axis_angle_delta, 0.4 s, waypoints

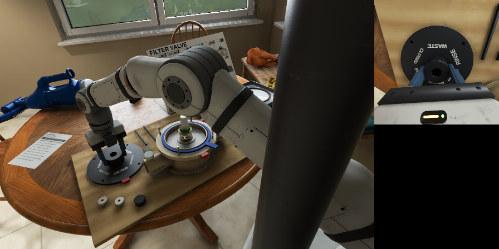R 65 695 41, -1 1 -100, 95 -30 -2, 59. Base. Camera -214 145 529, 64 51 -57, 56 -82 -10

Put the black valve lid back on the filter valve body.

position: 1.4 -1.9 11.0; rotation: 0.45 -0.82 0.34 0.1; gripper: 4.8
base: 0.0 0.0 0.0
